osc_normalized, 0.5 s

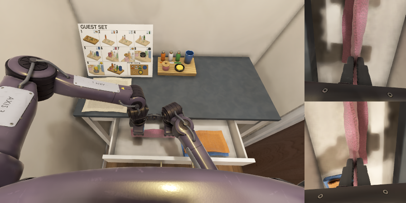R 389 -79 786, 0 0 -100, 100 -2 0, 6. L 392 61 786, 0 1 -100, -100 3 0, 6. Base. Head 0 57. Camera 125 0 1487, 54 0 -84, 0 -100 0

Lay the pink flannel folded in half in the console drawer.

[-0.162, 0.006, -0.131, 0.000, 0.000, 0.000, 0.86, -0.160, 0.002, -0.132, 0.000, 0.000, 0.000, 0.86, 0.000, 0.000, 0.000, 0.000, 0.000]
